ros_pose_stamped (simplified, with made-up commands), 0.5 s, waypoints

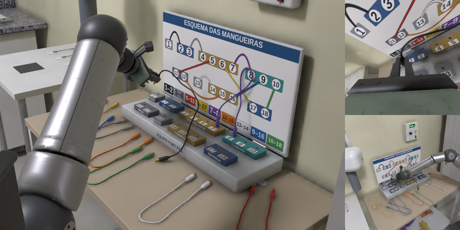R 830 -107 171, 67 -51 -55, -75 -47 -47, 10. Base. Camera -427 -232 639, 90 5 -43, 6 -100 1
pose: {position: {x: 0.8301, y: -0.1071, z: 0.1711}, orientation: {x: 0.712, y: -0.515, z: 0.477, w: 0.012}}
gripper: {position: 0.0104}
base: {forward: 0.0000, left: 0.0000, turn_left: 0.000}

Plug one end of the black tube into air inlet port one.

pose: {position: {x: 0.9190, y: -0.1016, z: 0.1411}, orientation: {x: 0.804, y: -0.259, z: 0.513, w: 0.154}}
gripper: {position: 0.0000}
base: {forward: 0.0001, left: 0.0001, turn_left: -0.001}
